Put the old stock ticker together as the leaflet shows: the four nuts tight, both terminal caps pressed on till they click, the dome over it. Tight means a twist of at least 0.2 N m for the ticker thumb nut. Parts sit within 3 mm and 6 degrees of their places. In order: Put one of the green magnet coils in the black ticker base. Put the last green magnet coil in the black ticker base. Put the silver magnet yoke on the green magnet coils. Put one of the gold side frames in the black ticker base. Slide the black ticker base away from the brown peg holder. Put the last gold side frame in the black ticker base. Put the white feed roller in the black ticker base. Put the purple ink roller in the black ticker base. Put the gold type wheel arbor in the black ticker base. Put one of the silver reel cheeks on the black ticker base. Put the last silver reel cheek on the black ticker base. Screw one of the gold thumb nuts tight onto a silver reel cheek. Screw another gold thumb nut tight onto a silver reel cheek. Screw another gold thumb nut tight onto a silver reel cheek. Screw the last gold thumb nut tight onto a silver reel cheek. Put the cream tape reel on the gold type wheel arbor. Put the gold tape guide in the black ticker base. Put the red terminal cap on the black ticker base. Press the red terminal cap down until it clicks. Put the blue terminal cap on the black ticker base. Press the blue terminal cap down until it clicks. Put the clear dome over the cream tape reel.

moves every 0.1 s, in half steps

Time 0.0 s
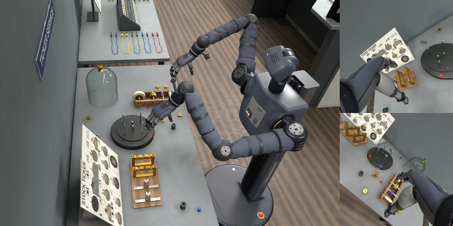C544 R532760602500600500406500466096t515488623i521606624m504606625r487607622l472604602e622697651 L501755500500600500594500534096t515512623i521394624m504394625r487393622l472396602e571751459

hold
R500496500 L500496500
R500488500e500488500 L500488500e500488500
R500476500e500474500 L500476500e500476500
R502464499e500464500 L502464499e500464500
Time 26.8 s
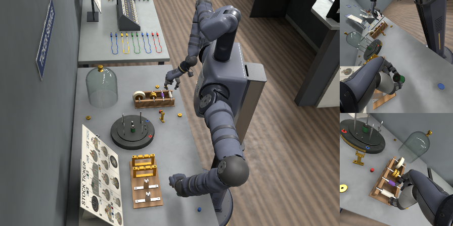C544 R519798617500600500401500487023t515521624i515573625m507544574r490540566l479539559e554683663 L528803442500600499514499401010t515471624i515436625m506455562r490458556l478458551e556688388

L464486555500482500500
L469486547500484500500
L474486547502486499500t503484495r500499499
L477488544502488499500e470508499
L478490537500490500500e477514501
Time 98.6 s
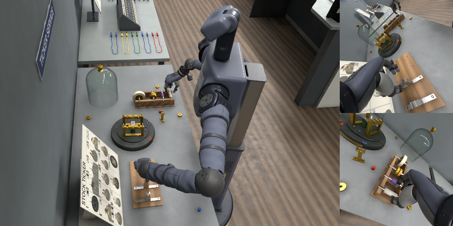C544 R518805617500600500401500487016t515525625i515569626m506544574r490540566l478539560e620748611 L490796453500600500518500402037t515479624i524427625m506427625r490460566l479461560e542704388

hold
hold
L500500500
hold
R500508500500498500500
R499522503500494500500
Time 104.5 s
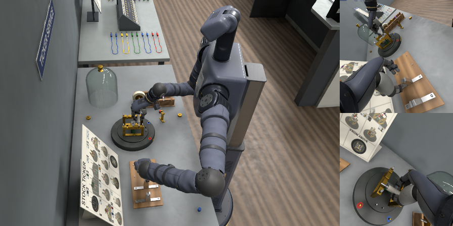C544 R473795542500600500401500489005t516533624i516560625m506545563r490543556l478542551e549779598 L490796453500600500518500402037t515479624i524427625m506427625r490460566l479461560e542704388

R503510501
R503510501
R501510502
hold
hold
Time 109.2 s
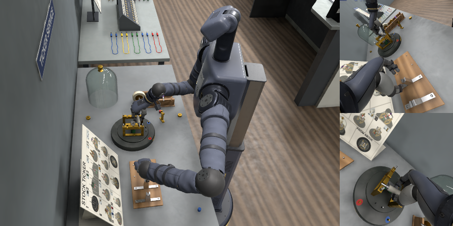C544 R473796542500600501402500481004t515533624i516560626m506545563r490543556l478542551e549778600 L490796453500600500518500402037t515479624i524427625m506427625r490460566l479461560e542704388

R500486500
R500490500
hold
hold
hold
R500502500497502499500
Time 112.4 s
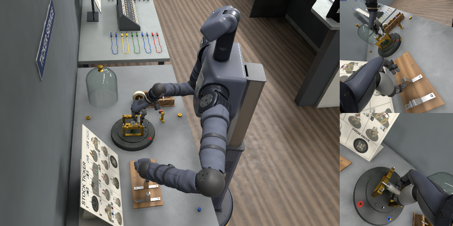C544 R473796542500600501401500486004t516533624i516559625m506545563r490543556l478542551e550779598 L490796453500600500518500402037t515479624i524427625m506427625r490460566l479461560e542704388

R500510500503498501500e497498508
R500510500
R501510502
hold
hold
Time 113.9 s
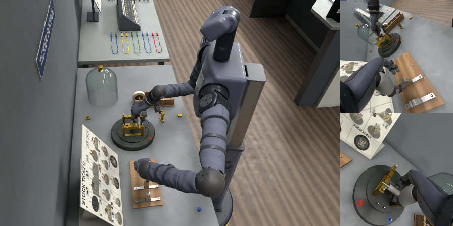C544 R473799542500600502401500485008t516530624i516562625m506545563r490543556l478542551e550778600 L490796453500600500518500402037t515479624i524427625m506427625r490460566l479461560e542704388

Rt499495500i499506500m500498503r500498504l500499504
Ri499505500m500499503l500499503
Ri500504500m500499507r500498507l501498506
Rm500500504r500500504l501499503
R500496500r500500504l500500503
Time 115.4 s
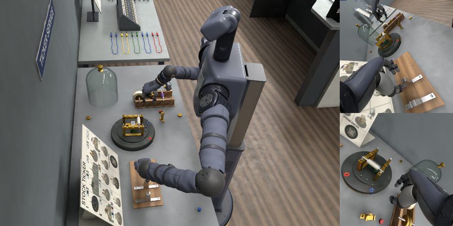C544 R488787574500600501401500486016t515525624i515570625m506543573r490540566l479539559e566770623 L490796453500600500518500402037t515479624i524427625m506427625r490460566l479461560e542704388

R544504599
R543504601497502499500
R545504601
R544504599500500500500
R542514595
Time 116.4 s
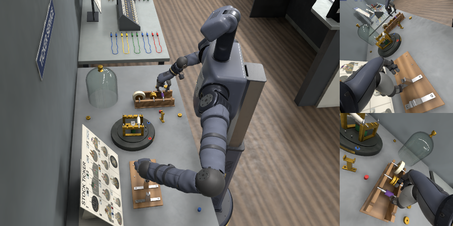C544 R506803615500600500401500486017t515525624i515570625m506544574r490540566l479539559e602733645 L490796453500600500518500402037t515479624i524427625m506427625r490460566l479461560e542704388

R500520500
hold
hold
hold
R501516502498496501500
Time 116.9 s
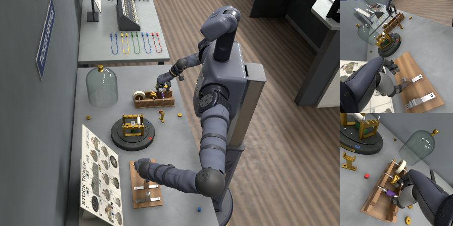C544 R506805614500600500401500486017t515525624i515570625m506544574r490540566l479539559e602734644 L490796453500600500518500402037t515479624i524427625m506427625r490460566l479461560e542704388

R501532502498494501500
R500534500500496500500
R500528500
R500516500
hold
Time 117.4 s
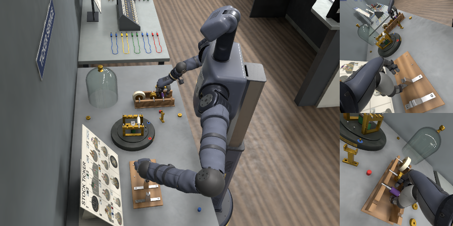C544 R506812615500600500401500483017t515525624i515570625m506544574r490540566l479539559e601736644 L490796453500600500518500402037t515479624i524427625m506427625r490460566l479461560e542704388

hold
Rt500504500i500496500
Rt500512500i501489500
Ri501489500
Rt500503499i500497499
Rt501508497i501493497m500500498r500500498l500500499
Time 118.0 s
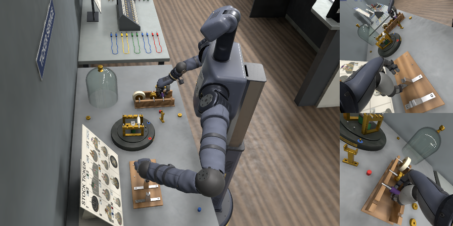C544 R506812615500600500401500483006t515532625i516562626m506544574r490540566l479539559e601736644 L490796453500600500518500402037t515479624i524427625m506427625r490460566l479461560e542704388

Rt501514495i502487495m500500497r500500497l500500497
Rt501516495i502485495m500500497r500500497
R500500500m500500497r500500497l501500498
Rm500500497r500500497l501501498
Rm500500497l501501498
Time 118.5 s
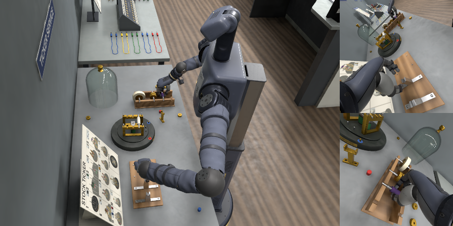C544 R506812615500600500401500483004t515533624i516561625m507544569r490540561l479540555e601736644 L490796453500600500518500402037t515479624i524427625m506427625r490460566l479461560e542704388

Rm500500497r500500497l500500498
Rm500500497l500500498
Rm500500497r500501497l500500498
R500498500
R500488500m500500497l500501498
R499474498
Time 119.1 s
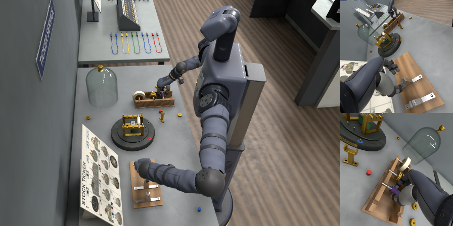C544 R506811615500600500401500483004t515533624i516561625m507544565r490541557l479541552e601736644 L490796453500600500518500402037t515479624i524427625m506427625r490460566l479461560e542704388

R499458496m500501498r500501499
R493446488
R473452459
R454466428t502516495r499501499l500501500
R444472415500502500500
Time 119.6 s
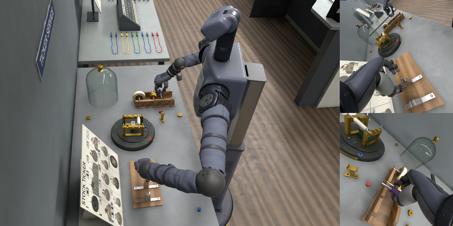C544 R500800606500600500401500483004t515534624i516561625m507545563r490542556l478542551e596740644 L490796453500600500518500402037t515479624i524427625m506427625r490460566l479461560e542704388

R443472411
R443472411500502500500
R443472411500502500500
R443472411498502501500
R443472411498502501500
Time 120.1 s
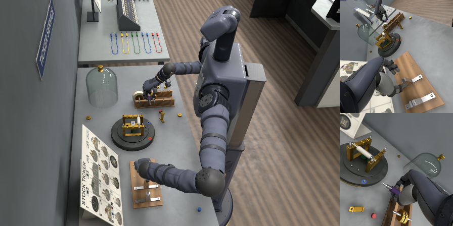C544 R485792581500600499401500486004t515534624i516561625m507545563r490542556l478542551e572764631 L490796453500600500518500402037t515479624i524427625m506427625r490460566l479461560e542704388

R443472411500502500500
R443472413500502500500
R445472412
R445474412500502500500
R445478410
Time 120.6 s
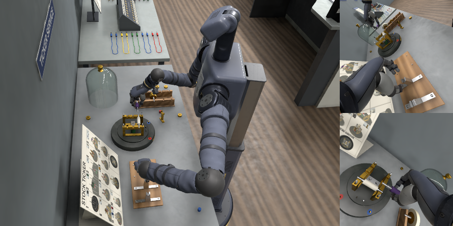C544 R470785559500600500401500487004t515534624i516561625m507545563r490542556l478542551e545775608 L490796453500600500518500402037t515479624i524427625m506427625r490460566l479461560e542704388

R446486414498502501500e419496438
R455518430e444490468
R467550451e479496480
R484554476e505504491
R497542493e515506500
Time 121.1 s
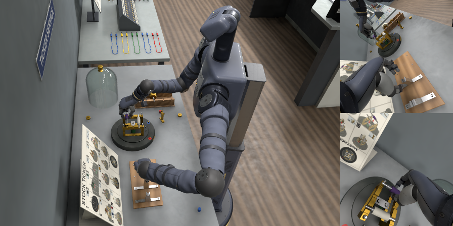C544 R458791540501600499401501488004t515534624i516561625m507545563r490542556l478542551e533775598 L490796453500600500518500402037t515479624i524427625m506427625r490460566l479461560e542704388

R503524501e512504504
Re506500504
hold
hold
R503502501503502501500
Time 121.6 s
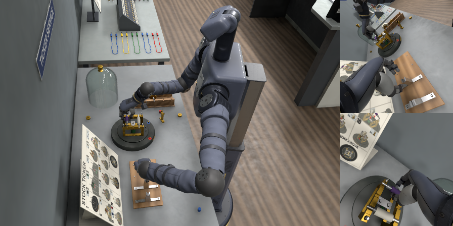C544 R458794540500600499401500488004t515534624i516561625m507545563r490542556l478542551e534775598 L490796453500600500518500402037t515479624i524427625m506427625r490460566l479461560e542704388

R503502501
R502502499503502501500
hold
hold
hold
R500502500
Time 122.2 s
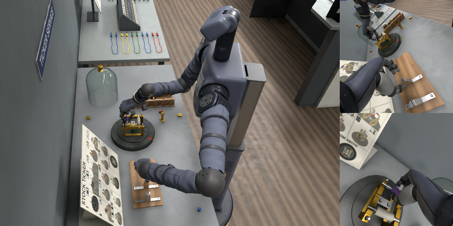C544 R458794540499600501401499490004t515534624i516561625m507545563r490542556l478542551e534775598 L490796453500600500518500402037t515479624i524427625m506427625r490460566l479461560e542704388

R503506501500498500500
R503510501
R503512501
R500512500502500499500
R500510500
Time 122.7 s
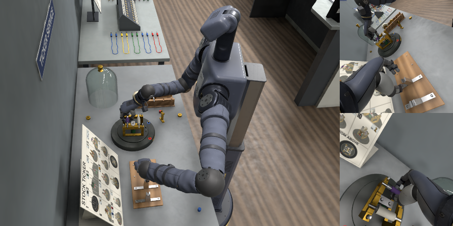C544 R459797540500600502401500489004t515534624i516561625m507545563r490542556l478542551e535775598 L490796453500600500518500402037t515479624i524427625m506427625r490460566l479461560e542704388

hold
R500502500
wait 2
R500500500
R500502500t501511496i502489496r500501500
Rt500504499i500496499r500501500
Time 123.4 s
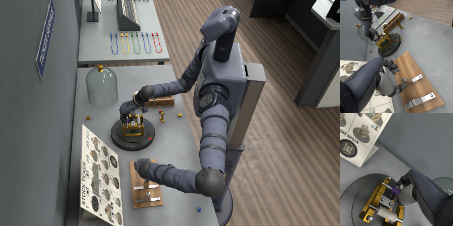C544 R459798540500600502401500489004t515534624i516561625m507545563r490543556l478542551e536776598 L490796453500600500518500402037t515479624i524427625m506427625r490460566l479461560e542704388

Rt500499500i500501500r500499500
Rt500498500i500502500r500499500
Rt500497500i500503500
Rt500496500i500504500
Rt500495500i500505500m500498503r500500503l501498502
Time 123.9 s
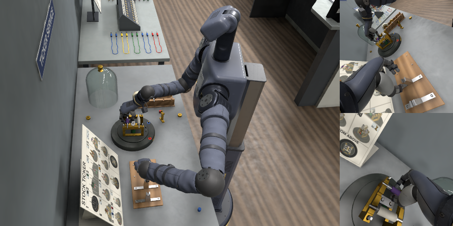C544 R459798540500600502401500489011t515529624i515566625m507545563r490542556l478542551e536776598 L490796453500600500518500402037t515479624i524427625m506427625r490460566l479461560e542704388

Rt500496500i500503500m500499506r500499504l500499503
R500498500t500497500r500499507l500499504
R500484500m500500506l500499503
R501464502t500494500i499505500m500500502r500499504l501497504
R503446507500494500500m499500502r500500502l501498503
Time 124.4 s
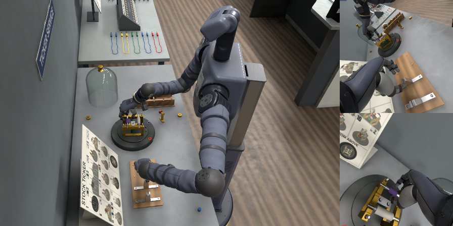C544 R459793540500600502401500488019t515523624i515571625m507544570r490540564l479539557e534775598 L490796453500600500518500402037t515479624i524427625m506427625r490460566l479461560e542704388

R509440518500488500500m499500502r500500502
R517464536500478500500l500500501
R523494551499468498500m500500502l500500501
R526506559499464498500m500500502
R526508559499462498500l500501501
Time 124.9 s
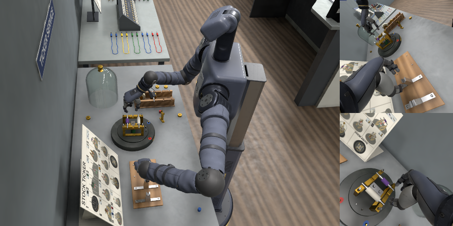C544 R464787552500600502407500463023t515520624i515573625m506543573r490540566l478538559e537772612 L490796453500600500518500402037t515479624i524427625m506427625r490460566l479461560e542704388

R525510557499462498500
R524508555498462501500
R525508557498464501500
R526508559499464498500
R526508559499462498500
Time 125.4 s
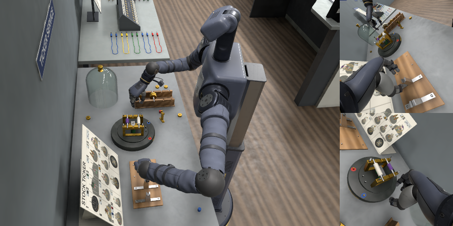C544 R471790568499600501426500432023t515520624i515573625m506543574r490540566l478539559e546761634 L490796453500600500518500402037t515479624i524427625m506427625r490460566l479461560e542704388

R525510557499462498500
R525510557500464500500
R525508557500464500500
R525508557499464498500
R526508559499462498500
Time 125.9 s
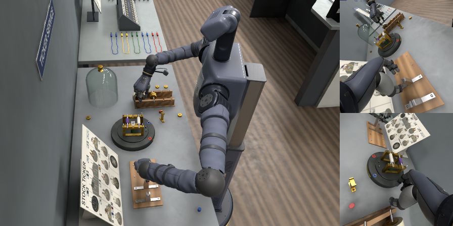C544 R478792584499600500454500411023t515520624i515573625m506543574r490540566l478539560e552746649 L490796453500600500518500402037t515479624i524427625m506427625r490460566l479461560e542704388

R526510559499462498500
R527510556500462500500
R527508556500462500500
R525508557500462500500
R525510557501464497500
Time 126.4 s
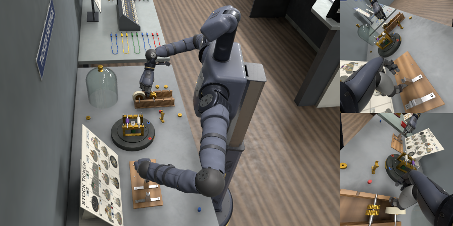C544 R486794599499600500489500401023t515520624i515573625m506543574r490540566l478539560e556736656 L490796453500600500518500402037t515479624i524427625m506427625r490460566l479461560e542704388

R525510557501464497500
R524510555500464500500
R522514549500466500500
R516524535502476499500
R507534517502488499500
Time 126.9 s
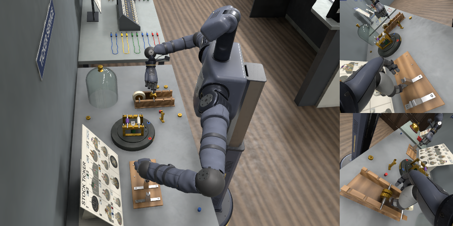C544 R491799611500600500517500401023t515520624i515573625m506543574r490540566l478539560e556733657 L490796453500600500518500402037t515479624i524427625m506427625r490460566l479461560e542704388

R502524506
R500508500
hold
hold
R500516500
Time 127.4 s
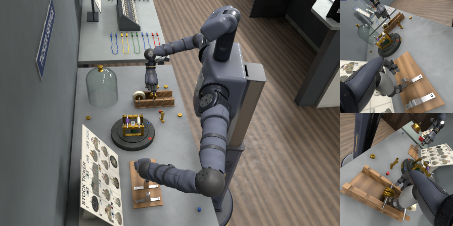C544 R491802612500600500517500402023t515520624i515573625m506543574r490540566l478539560e556735656 L490796453500600500518500402037t515479624i524427625m506427625r490460566l479461560e542704388

R498532501
R498534501
R500524500
R502514499
hold
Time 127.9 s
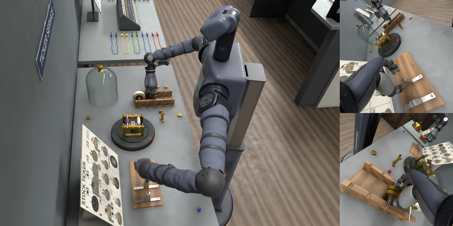C544 R491808612500600500517500401023t515520624i515573625m506543574r490540566l478539560e556739654 L490796453500600500518500402037t515479624i524427625m506427625r490460566l479461560e542704388

hold
Rt500504500i500497500
Rt500511500i500489500
Rt500511500
Rt500501500i500497500
Rt501505498i501496498m500500499r500500499l501500499
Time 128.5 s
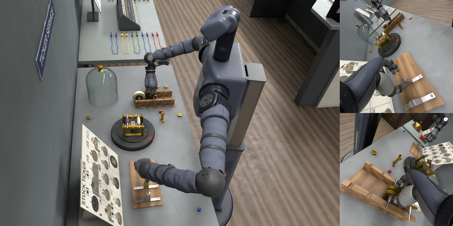C544 R491808612500600500517500401012t515527625i515566625m506543574r490540566l478539560e556738654 L490796453500600500518500402037t515479624i524427625m506427625r490460566l479461560e542704388

Rt501512496i502489496m500500497r500500497l501500497
Rt501509498i501493498
Rt501507499i501495499m500500497r500500497l501500497
Rm500500497r500500497l501500498
R500498500m500500497l500500498
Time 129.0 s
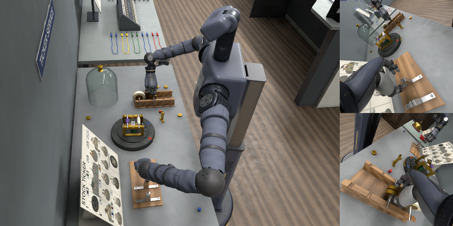C544 R491808612500600500517500401011t515529624i516566625m506544570r490540562l479539556e556738654 L490796453500600500518500402037t515479624i524427625m506427625r490460566l479461560e542704388

R500488500m500500497r500500497l500500498
R500472500i500493499m500500497l500500498
R500452500
R497438493t500507498i501492498m500500497r500501498l500501498
R487436467t500510498i501490498r500501498
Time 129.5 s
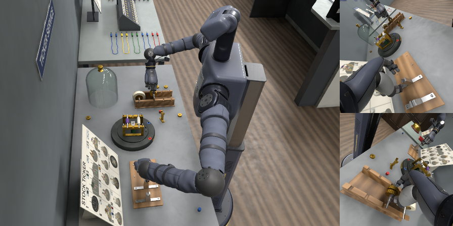C544 R491799611500600500517500402011t515529624i515566625m506544565r490540559l479540553e556734657 L490796453500600500518500402037t515479624i524427625m506427625r490460566l479461560e542704388

R478442435t501512497i502488497m500501498
R469456413499502498500t501514496i502487496r500501499l500501499
R465468402t501516495i502485495m500501499
R464474398498504501500t502517494i503483494r499501499l500501499
R466474399t502518494i503482494r499501499
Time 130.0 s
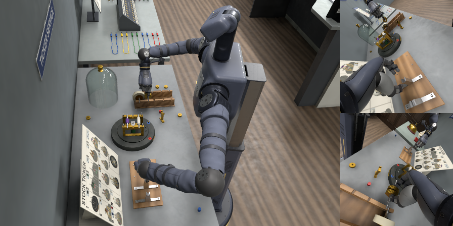C544 R482788588500600500515500401010t515530624i515565625m506545563r490542557l478541551e543743650 L490796453500600500518500402037t515479624i524427625m506427625r490460566l479461560e542704388

R466474399500502500500
R465474398500502500500r500501499
R464474398
R464474400498504501500
R465478398
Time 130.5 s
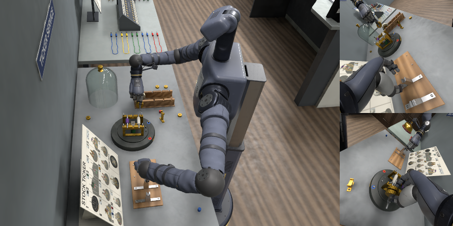C544 R472781560501600500513500401010t515530624i516565625m506545563r490543556l478542551e524752633 L490796453500600500518500402037t515479624i524427625m506427625r490460566l479461560e542704388

R467488401
R472518419501502502500
R481548441
R492554469
R499542492
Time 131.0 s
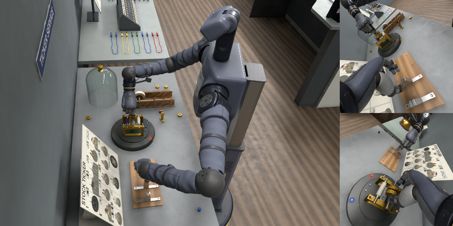C544 R466787541501600500512500401010t515530624i516565625m506545563r490543556l478542551e514757618 L490796453500600500518500402037t515479624i524427625m506427625r490460566l479461560e542704388

R501522502
hold
hold
hold
R500502500
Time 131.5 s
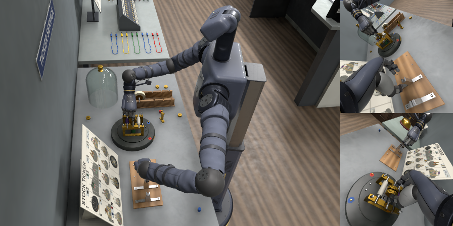C544 R466790541500600500512500401010t515530624i516565625m506545563r490543556l478542551e515757618 L490796453500600500518500402037t515479624i524427625m506427625r490460566l479461560e542704388

R501506502498502501500
R503510501497502499500
R501510502
R500510500
R500510500
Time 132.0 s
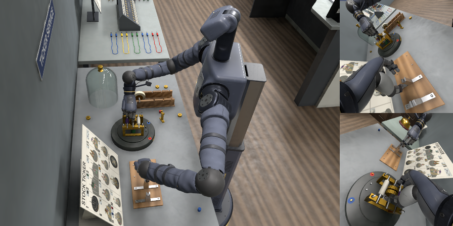C544 R466793541501600499511499401010t515530624i516565625m506545563r490543556l478542551e516758618 L490796453500600500518500402037t515479624i524427625m506427625r490460566l479461560e542704388

R500508500
R500504500
hold
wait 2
Lt500505501i499494501m500505497
Lt500515502i497483502m499520485
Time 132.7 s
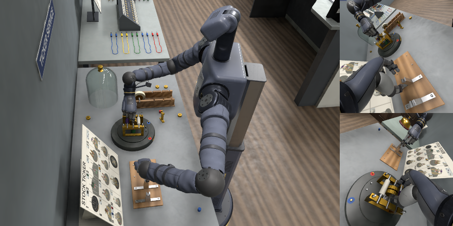C544 R466794541501600499511499401010t515530624i516565625m506545563r490543556l478542551e517759618 L490796453500600500518500402038t515480624i523425626m506428624r490460566l479461560e542704388

Lt500524501i495477501m499526469
Lt501525499i495476498m500522457
Lt500519497i494484496m501511469
Lm501503485
Lm500501494
